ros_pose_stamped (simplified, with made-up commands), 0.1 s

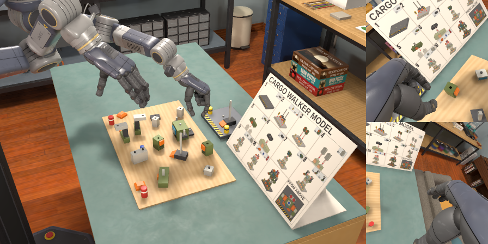R 483 -61 411, 0 0 -100, 100 0 0, 96, tips 15 -12 123, 21 106 124, 4 106 125, -13 107 122, -28 104 102. L 598 282 150, 6 -21 -98, -98 -18 -2, 10, tips 15 -29 125, 15 -65 125, 7 -44 74, -10 -40 66, -21 -39 59. Base. Camera 828 -809 914, -20 78 -59, 97 25 -1
right_pose: {position: {x: 0.4830, y: -0.0614, z: 0.4113}, orientation: {x: -0.707, y: -0.707, z: 0.002, w: 0.000}}
right_gripper: {position: 0.0960}
right_thumb: {thumb_x: 0.0149, thumb_y: -0.0120, thumb_z: 0.1231}
right_index: {index_x: 0.0211, index_y: 0.1056, index_z: 0.1242}
right_middle: {middle_x: 0.0039, middle_y: 0.1063, middle_z: 0.1253}
right_ring: {ring_x: -0.0126, ring_y: 0.1067, ring_z: 0.1216}
right_little: {little_x: -0.0281, little_y: 0.1044, little_z: 0.1022}
left_pose: {position: {x: 0.5983, y: 0.2818, z: 0.1497}, orientation: {x: 0.765, y: -0.636, z: 0.089, w: 0.061}}
left_gripper: {position: 0.0101}
left_thumb: {thumb_x: 0.0150, thumb_y: -0.0291, thumb_z: 0.1246}
left_index: {index_x: 0.0151, index_y: -0.0647, index_z: 0.1252}
left_middle: {middle_x: 0.0066, middle_y: -0.0437, middle_z: 0.0740}
left_ring: {ring_x: -0.0096, ring_y: -0.0405, ring_z: 0.0658}
left_little: {little_x: -0.0211, little_y: -0.0390, little_z: 0.0594}
base: {forward: 0.0000, left: 0.0000, turn_left: 0.000}

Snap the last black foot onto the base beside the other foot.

right_pose: {position: {x: 0.4829, y: -0.0613, z: 0.4110}, orientation: {x: -0.707, y: -0.707, z: 0.002, w: 0.000}}
left_pose: {position: {x: 0.5716, y: 0.2363, z: 0.1394}, orientation: {x: 0.706, y: -0.698, z: 0.088, w: 0.084}}
left_gripper: {position: 0.0106}
left_thumb: {thumb_x: 0.0150, thumb_y: -0.0285, thumb_z: 0.1240}
left_index: {index_x: 0.0149, index_y: -0.0652, index_z: 0.1259}
left_middle: {middle_x: 0.0065, middle_y: -0.0440, middle_z: 0.0734}
left_ring: {ring_x: -0.0097, ring_y: -0.0402, ring_z: 0.0655}
left_little: {little_x: -0.0209, little_y: -0.0390, little_z: 0.0595}
base: {forward: 0.0001, left: 0.0001, turn_left: 0.000}
